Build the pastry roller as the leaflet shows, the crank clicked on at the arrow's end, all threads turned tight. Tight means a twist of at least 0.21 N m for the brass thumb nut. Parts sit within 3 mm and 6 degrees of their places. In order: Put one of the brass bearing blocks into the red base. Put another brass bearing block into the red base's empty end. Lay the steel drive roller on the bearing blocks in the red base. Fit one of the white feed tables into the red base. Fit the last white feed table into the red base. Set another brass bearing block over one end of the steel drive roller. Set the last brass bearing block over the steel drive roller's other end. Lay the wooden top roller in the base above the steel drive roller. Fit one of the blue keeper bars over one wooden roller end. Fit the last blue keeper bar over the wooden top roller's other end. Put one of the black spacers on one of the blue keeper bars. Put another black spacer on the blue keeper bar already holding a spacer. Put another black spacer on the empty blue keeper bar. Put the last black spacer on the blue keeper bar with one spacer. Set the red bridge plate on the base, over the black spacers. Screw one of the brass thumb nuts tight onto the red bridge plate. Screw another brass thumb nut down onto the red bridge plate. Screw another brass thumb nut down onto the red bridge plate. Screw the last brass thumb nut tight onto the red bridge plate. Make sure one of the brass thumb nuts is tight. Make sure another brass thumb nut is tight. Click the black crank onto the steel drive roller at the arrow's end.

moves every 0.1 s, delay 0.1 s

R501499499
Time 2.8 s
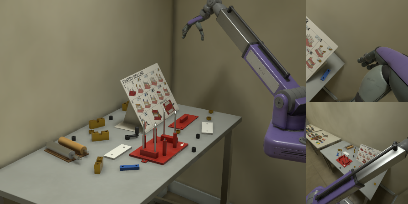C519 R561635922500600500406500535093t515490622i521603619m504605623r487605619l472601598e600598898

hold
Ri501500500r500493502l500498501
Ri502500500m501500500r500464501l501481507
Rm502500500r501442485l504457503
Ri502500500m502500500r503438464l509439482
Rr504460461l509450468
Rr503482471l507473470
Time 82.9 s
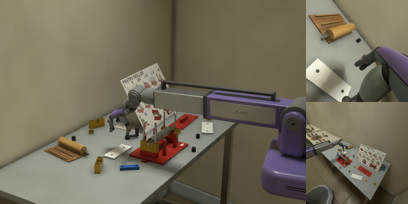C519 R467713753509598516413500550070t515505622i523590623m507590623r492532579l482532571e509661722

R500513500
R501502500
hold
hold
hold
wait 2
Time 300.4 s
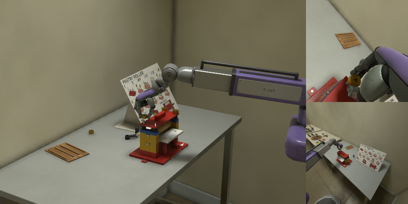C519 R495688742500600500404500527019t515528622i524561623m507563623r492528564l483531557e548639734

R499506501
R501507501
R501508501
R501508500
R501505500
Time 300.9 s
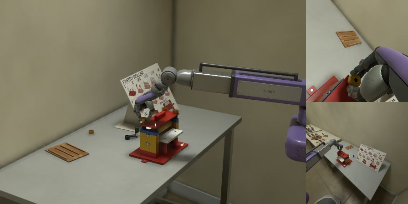C519 R494692742501600502404501527019t515528622i524561623m507563623r492528564l483531557e547642734

hold
Rt502519494m499493497
Rt502517494i498493498m500494497
Rt502519494i498491498m500493497
R502500501t501510497i499496499m500496499
R502499500498500501500t501500500i501500500m499500500r500500499l499500500
R503499500t500499500r500500499l499500500
R502499500499500501500t500499500i500501500m500501500r500500501l501500500
R500499506t500499500r500500501l501500500
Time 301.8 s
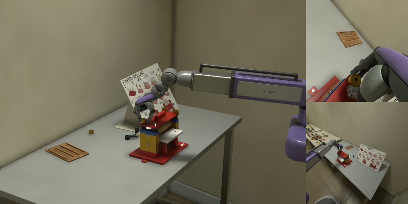C519 R495693742500600500404500527022t515527622i524563623m506564623r492528564l482531556e547643734

R496499517t500498500i499501500m501501500
R493499510t500495500i500504500m500504500
R490499484i500504500r500500499
R497499468i500503500
R511499472t504503499i500501500
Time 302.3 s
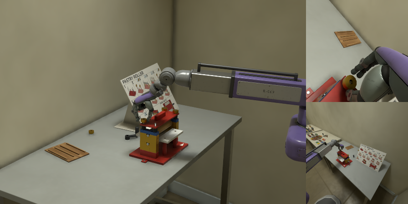C519 R492693743500600500404500527034t512518623i524566623m506568623r492528565l483531556e545644735

R522499498t502504499i500501500r500500503l500500502
R522498529t500504500i500502500r500499505l500500509
R508499539t500504500r499502509l500500506
R491500528m499492498r499502506
R481499500t500502500i499494499r499502504l500500502
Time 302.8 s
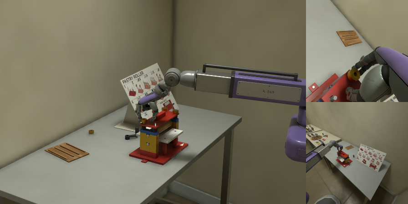C519 R498693745500600500404500526034t515523622i525575624m506571623r492528570l483531562e550644737

R481499474i500498500m500500499r500501503l500501506
R495499466m500501500r500501504l500501507
R511499471t506507499i500501500l500501502
R521499498t504507500l500501502
R522499529t501502500l500501502
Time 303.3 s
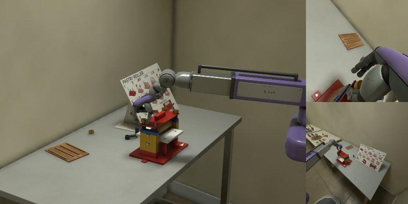C519 R493693737500600500404500527030t515524622i524569623m506570622r492531577l482531568e546644730

R509499539m500499500r500500501
R491499527t499499500m499492499
R480499501i499493500
R481499475i500498500m500499500l500500501
R495499466
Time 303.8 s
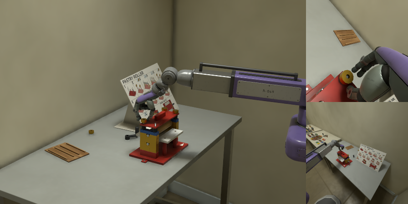C519 R494693746500600500404500526029t515526622i524570623m506569623r492531578l482532569e546644738

R512499471t508506500m500501500
R521500497t506508499
R522499529t502502500
R508499539
R491499528t499499500m499492498
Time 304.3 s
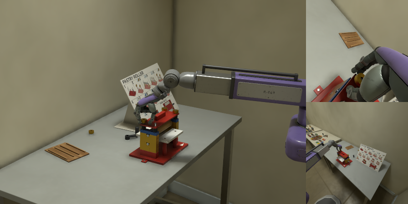C519 R497693741500600500404500526032t516526622i524570623m507577624r492531578l482532570e550644733

R481499500i498494499
R481499474m500499500
R495499466
R511499472t507506499i500501500
R521500497t505507499
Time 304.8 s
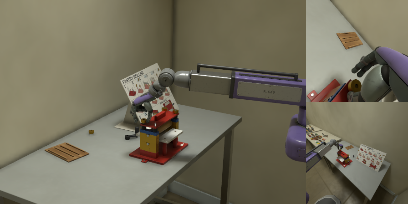C519 R492693740500600500404500527034t512520623i523569623m506569623r492531578l482532570e544644732

R522499529t501502500
R509499539
R491499528i500499500
R480499501i499493500
R481499474i500498500
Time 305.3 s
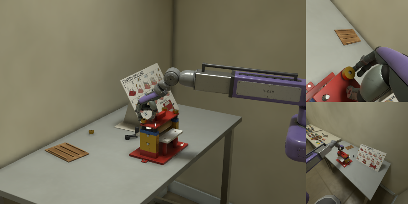C519 R496693747500600500404500526030t515526622i524571623m507570623r492531578l482532570e549644738

R495499465
R512499471t508506499
R521500498t505507499
R522499529t501502500
R508499539
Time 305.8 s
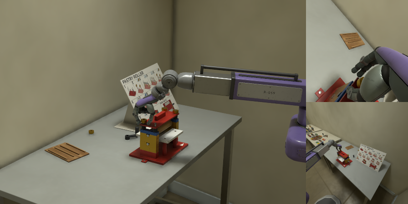C519 R496693737500600501404500527029t516525622i524569623m507571623r492531578l482532570e549644730

R491499528
R481499501i498494499
R481499475
R495499466
R511499471t507506499
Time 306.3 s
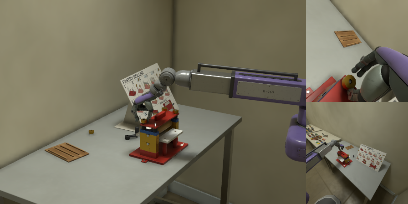C519 R492693744500600500404500527034t508520623i523569623m506569623r492531578l482532570e544644735

R521500497t505507499
R522499529t501502500
R509499539
R491499528t499499500
R481499501i499494500
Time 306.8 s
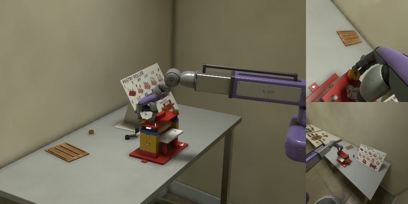C519 R498693745500600500404500526032t516526622i524575623m507571624r492531578l482532570e551644737

R481499475
R495499466
R511499470t507505500
R521500497t506507499i500501500
R522499529t502502500
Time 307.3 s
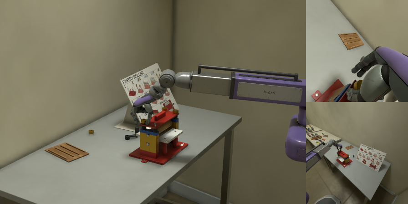C519 R493693737500600500404500527030t514524622i523569623m506569623r492531578l482532570e546644730

R508499539t500501500
R491499528t499500500i500499500
R481499500i499493499
R481499474i500498500
R495499466
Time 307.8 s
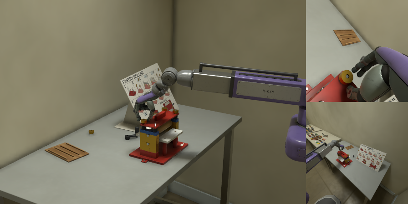C519 R494693747500600500404500526029t515526622i524570623m506570623r492531578l482532570e546644738

R511499472t508506500
R521500497t505507499
R522499529t501502500
R511499534
R496499511
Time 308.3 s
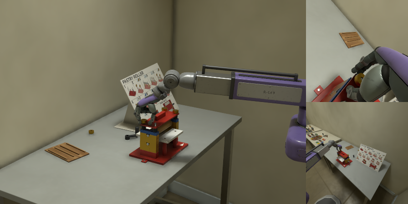C519 R497693741500600500404500526032t516526622i524570623m508577624r492531578l482532570e550644733

R490499491i498493499
R493499491i499495499
R499499498i500499500
hold
Ri500501500
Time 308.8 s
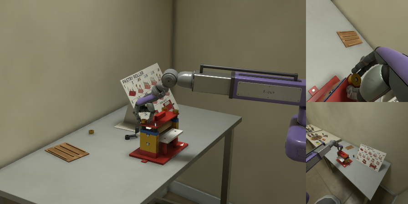C519 R495693742500600500404500527028t515526622i524569623m506569623r492531578l482532570e548644734

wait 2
R500499503
R497499512
R494499517
R491499498
R491499474
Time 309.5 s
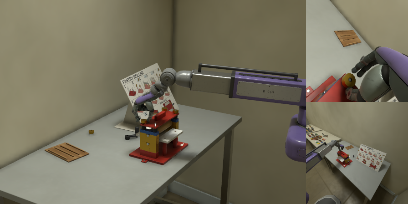C519 R493693746500600500404500527031t515523623i524569623m506569623r492531578l482532570e546644737

R504499467t503505499
R517499482t507510498
R523499513t502504499
R517499538t501500500
R500499536t499499500
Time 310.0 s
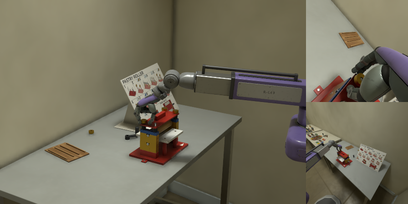C519 R497693741500600500404499526031t516527622i524570623m507576624r492531578l482532570e549644731

R484499516m499495499
R479499486m500499499
R486500467
R504499467
R517499482t509509500
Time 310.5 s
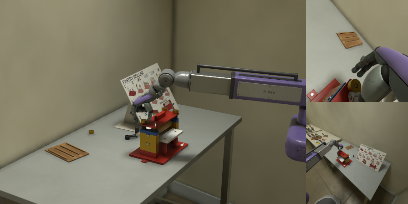C519 R492693739500600500404500527035t510520622i524570623m506569622r492531578l482532570e544644734

R522499514t503504500
R517499537t501501500
R500499536
R485499517
R479499487
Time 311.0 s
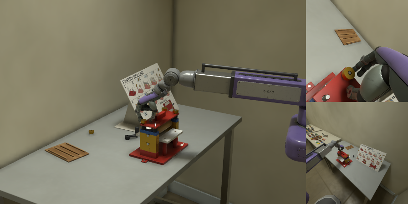C519 R496693747500600500404500526029t515526622i524571623m507570622r492531578l482532570e550644738

R486500467
R504499466
R517499481t509509499
R523499514t503504499
R517499538t500501500
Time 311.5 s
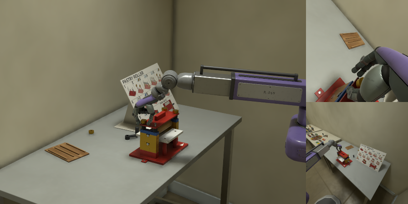C519 R496694737500600500404500527029t516526622i524570623m507570622r492531578l482532570e547644729

R500500537
R485499516m499495500
R479499486
R486499467
R503499467
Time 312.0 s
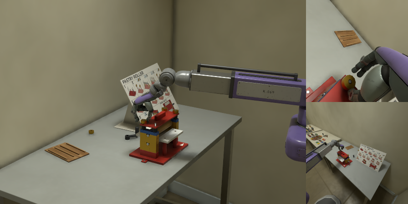C519 R492694744500600500404500527033t506521622i524570623m506569623r492531578l482532570e545644737

R517499480t513507500m500501500
R522499513
R518499535t501501500
R504500526m499495498
R492500501m499494498
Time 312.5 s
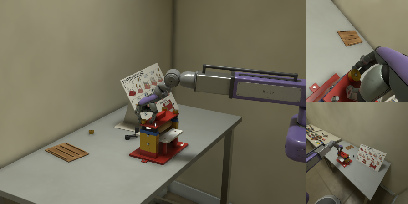C519 R498694744500600500404500526033t516526622i525575623m506572624r492531578l482532570e551644735

R490499489i499494500
Rm500500501
Ri500499500m500500501
R501499501i500501500
hold
R501498501500502500500t500503500i500495500m500496500
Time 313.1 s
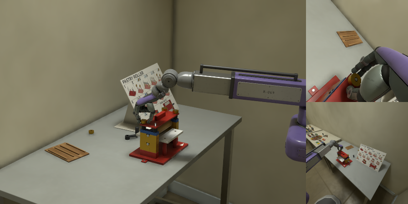C519 R495694742500600500404500527028t515526622i524569623m506569623r492531578l482532570e548645734

R501498501500506500500t500505500m500494500
R501498500500510500500t500505500i500493500m500494500
R501499500500513500500t499500500i500494499
R501499500500515500500t502515495i499492498m500492496r500500498l500500499
R501499501500517500500t504530487i498485496m499484493r500499496l501499497
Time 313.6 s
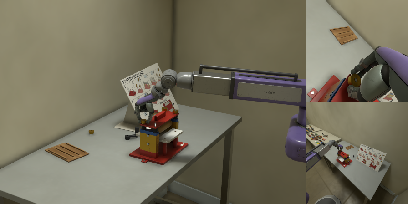C519 R495694742500600500409500541022t514527622i524564623m506565624r492531578l482532570e547644731

R501499501500526500500t507540478i497480493m499479489l502499496
R501499501500539500500i496480493r500499496l502499496
R501498501500549500500t510539479i495479493m500480490r500499496l502500496
R501498501500553500500m500479490r500499496l501499496
R501498501500553500500t514538479m498478489r500499496l501499496
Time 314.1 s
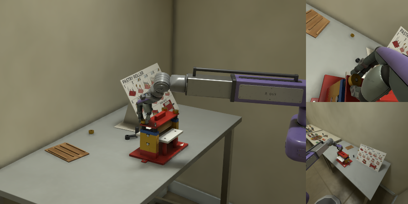C519 R495694742500600499450500586017t508531621i523562623m509564623r492530573l484531564e539644721

R501498501500554500500t517537480i498481493m494479489r500499496l500499496
R501498501500554499500t519534483i498484495m494480491r500499496
R502498501500553499500t521531485i498486496m496481491r500499496
R500498501500546499500t522530486i496485496m502488495r500499496l500501498
R499498501500534499500t523529486i496483495m499487494r500500496
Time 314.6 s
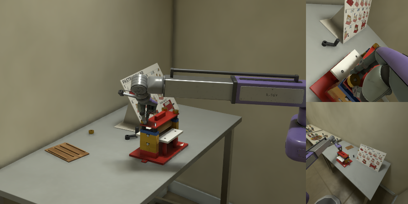C519 R495694743499600501539500592014t505532620i524562623m508561622r492528568l483530559e516644715

R497498501499521499500t512523491i498487496m498489495
Rt508522491i498489497m499490495l500501499
Rt507520492i498489497r500501497
Rt510521492m499487494
Rt511526489i497485496m500484493
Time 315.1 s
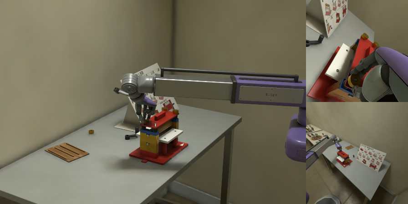C519 R495694743501600501561499579015t505532620i524562623m506564623r492529564l483531556e506644717

R500498501499500501500t509522492i498488497m500487495
Rt503508498i499496499m500496498r500499500
Rt501500500i500501500m499501500r500500501
Rt501500500i500502500
Rt501499500m500501500
Ri500501500m500501500
